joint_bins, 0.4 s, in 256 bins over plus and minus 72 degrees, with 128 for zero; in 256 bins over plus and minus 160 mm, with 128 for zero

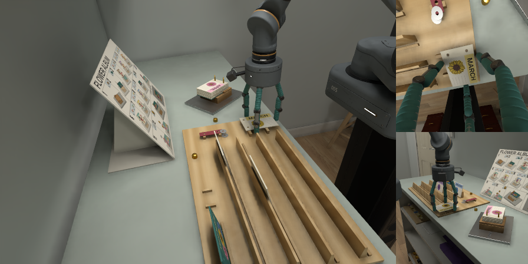R joints -68 116 32 119 -9 33 95, 337 -101 26, 0 0 -100, 48 -88 0, 95. Torso joints 748. Camera 606 514 461, -9 -81 -58, -98 17 -9

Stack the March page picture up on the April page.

128 128 128 128 129 129 127 151 128
